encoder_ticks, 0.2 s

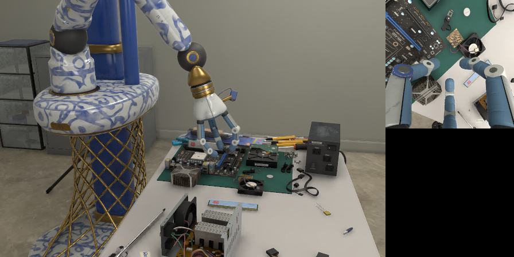R joints -49 45 27 107 -45 18 88, 221 505 95, 3 32 -95, 94 31 13, 39, tips 0 -28 147, 24 14 146, -24 14 146. Torso joints 468. Camera 1198 652 497, -92 -21 -33, -22 98 -1
1486,2559,2352,3262,1540,2255,3050,39,0,-28,147,24,14,146,-24,14,146,468

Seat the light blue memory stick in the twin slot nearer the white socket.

1563,2633,2399,3177,1526,2272,2925,40,0,-28,147,23,14,147,-24,14,146,468
